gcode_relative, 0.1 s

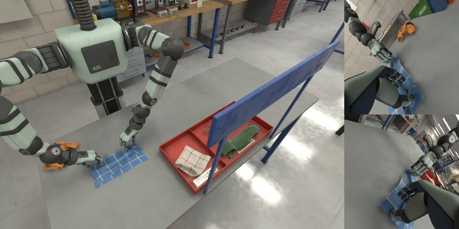R 382 -236 37, 0 -1 -100, 6 100 -1, 35, tips 13 16 104, 18 63 105, 3 63 105, -11 63 102. L 377 -52 39, 0 -1 -100, -8 100 -1, 34, tips 13 -16 105, 18 -63 105, 3 -63 105, -11 -63 103. Base. Camera 922 -155 770, -58 39 -72, 57 82 -1

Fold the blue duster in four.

T1 G91 G1 X1.3 Y-0.9 Z6.2 A0.1 B0.4 C0.0 S34.5
T2 G91 G1 X2.1 Y1.4 Z6.4 A0.0 B0.0 C0.0 S34.3
